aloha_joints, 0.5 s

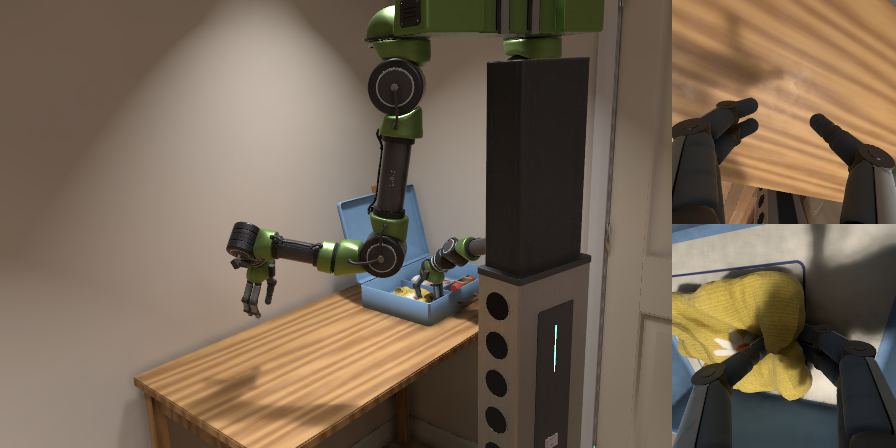R joints 4 -8 78 42 -21 130, 491 -214 28, 25 5 -97, -94 -21 -25, 21, tips 0 -19 145, 12 18 146, -12 19 146. L joints 45 1 100 49 -101 82, 435 426 200, 19 -3 -98, 50 -86 12, 52, tips 0 35 145, 12 -34 146, -12 -34 146. Torso joints 818. Base. Camera -940 1065 782, 81 -53 -24, -56 -83 -5
[0.778, 0.012, 1.743, 0.848, -1.762, 1.436, 0.41, 0.000, 0.035, 0.145, 0.012, -0.034, 0.146, -0.012, -0.034, 0.146, 0.073, -0.148, 1.356, 0.730, -0.363, 2.270, 0.16, 0.000, -0.019, 0.145, 0.012, 0.018, 0.146, -0.012, 0.019, 0.146, 0.818, 0.000, 0.000, 0.000]

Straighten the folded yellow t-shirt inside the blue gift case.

[0.778, 0.012, 1.743, 0.848, -1.762, 1.436, 0.42, 0.000, 0.035, 0.145, 0.012, -0.034, 0.146, -0.012, -0.034, 0.146, 0.062, -0.136, 1.372, 0.529, -0.434, 2.466, 0.37, 0.000, -0.037, 0.146, 0.012, 0.028, 0.146, -0.012, 0.028, 0.146, 0.818, 0.000, 0.000, 0.000]
